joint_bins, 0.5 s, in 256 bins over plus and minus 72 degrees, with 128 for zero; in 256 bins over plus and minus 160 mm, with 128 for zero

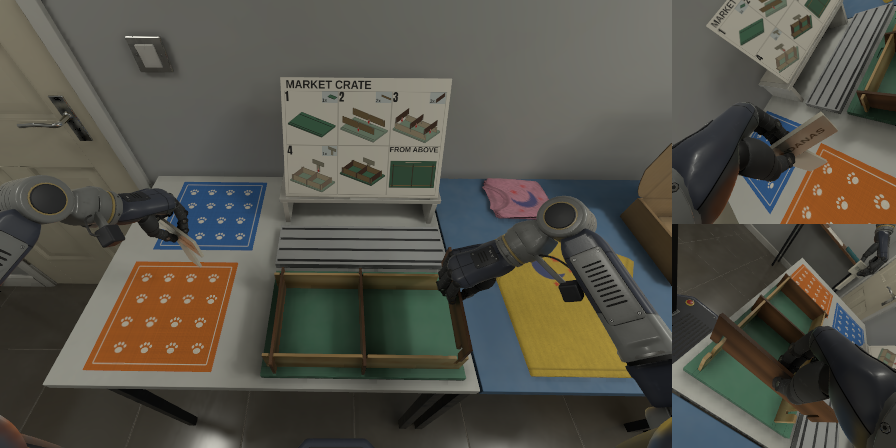R joints 68 50 -76 87 87 -94 -82, 409 -242 149, 0 4 -100, -10 99 4, 2, tips 15 38 124, 21 56 125, 4 54 125, -12 51 122, -28 52 110. L joints 77 69 -84 90 88 -58 -30, 513 326 219, 7 -5 -100, -81 58 -9, 1, tips 15 -38 124, 24 -54 126, 6 -55 126, -10 -43 56, -22 -42 51. Torso joints 672. Base. Head 0 50. Camera 111 0 729, 64 0 -77, 0 -100 0

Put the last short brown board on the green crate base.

128 127 127 126 128 126 123 0 128 128 128 128 128 128 128 128 128 128 128 128 128 128 128 128 128 128 128 128 128 128 0 128 128 128 128 128 128 128 128 128 128 128 128 128 128 128 128 128 128 128 128 128
